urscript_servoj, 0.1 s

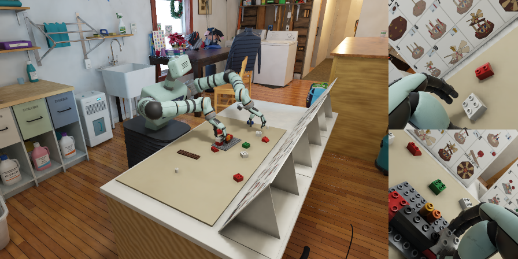R joints 116 68 -83 116 94 -92 114, 596 -143 857, 0 2 -100, 99 -13 0, 25, tips 12 20 104, 19 58 105, 4 58 105. L joints 128 46 -100 78 101 -82 104, 710 94 866, 0 0 -100, -96 -27 0, 51, tips 13 -8 105, 20 -71 105, 5 -72 105. Torso joints 82. Base. Camera 1170 -1211 1459, -52 75 -41, 83 56 -2
servoj([2.0311, 1.1849, -1.4515, 2.0167, 1.6341, -1.6140, 1.9902]) # right
rq_move(175) # right
set_thumb([0.012, 0.020, 0.104]) # right
set_index([0.019, 0.058, 0.105]) # right
set_middle([0.004, 0.058, 0.105]) # right
servoj([2.2364, 0.7949, -1.7453, 1.3642, 1.7573, -1.4245, 1.8180]) # left
rq_move(94) # left
set_thumb([0.013, -0.008, 0.105]) # left
set_index([0.020, -0.071, 0.105]) # left
set_middle([0.005, -0.072, 0.105]) # left
set_torso([0.082])
set_base([0.000, 0.000, 0.0000])

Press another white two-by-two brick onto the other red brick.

servoj([2.0184, 1.1804, -1.4546, 2.0159, 1.6177, -1.6062, 1.9924]) # right
rq_move(221) # right
set_thumb([0.016, 0.051, 0.091]) # right
set_index([0.017, 0.040, 0.099]) # right
set_middle([0.004, 0.043, 0.099]) # right
servoj([2.2270, 0.7822, -1.7428, 1.3414, 1.7526, -1.4179, 1.8071]) # left
rq_move(124) # left
set_thumb([0.013, -0.017, 0.104]) # left
set_index([0.020, -0.067, 0.105]) # left
set_middle([0.005, -0.066, 0.105]) # left
set_base([0.000, 0.000, 0.0002])
